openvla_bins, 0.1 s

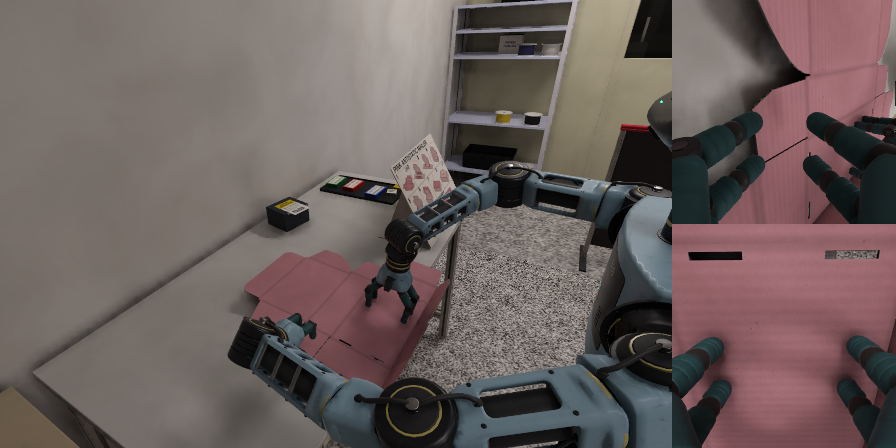R 138 214 975, -8 84 53, 86 33 -40, 86, tips 18 -50 131, 19 52 131, -19 49 131, -19 -50 131. L -79 260 831, 27 27 92, 45 -88 13, 30, tips 19 23 131, 19 -23 131, -19 -23 131, -19 23 131. Base. Camera 1501, -5 -88 -48

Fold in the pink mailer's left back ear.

128 128 128 128 128 128 161 129 129 128 128 128 128 128 128 128 128 128 128 133 124 135 128 128 128 68 128 128 128 128 128 128 128 128 128 128 128 128 128 128 128
